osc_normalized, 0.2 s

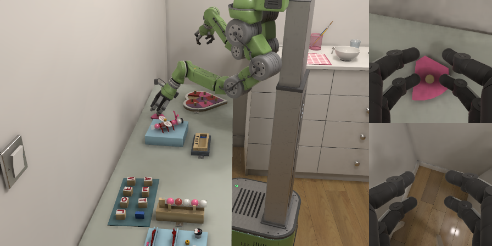R 507 -559 213, 37 -53 -77, -82 -57 0, 35, tips 18 -26 146, 18 26 146, -18 26 147, -18 -26 147. L 515 147 48, 53 24 -81, 41 -91 0, 26, tips 18 21 146, 18 -21 146, -18 -21 146, -18 20 146. Base. Camera -287 1802 899, 33 -83 -45, -93 -36 -1

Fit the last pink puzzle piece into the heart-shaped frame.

[0.000, 0.000, 0.000, 0.000, 0.000, 0.000, 0.44, 0.000, 0.000, 0.000, 0.000, 0.000, 0.000, 0.000, 0.000, 0.000, 0.000, 0.000, 0.000, 0.001, 0.001, -0.073, -0.003, -0.002, 0.001, 0.57, 0.000, 0.008, 0.009, 0.000, -0.010, 0.003, 0.000, -0.008, 0.006, 0.000, 0.014, 0.005, 0.000, 0.000, 0.000]
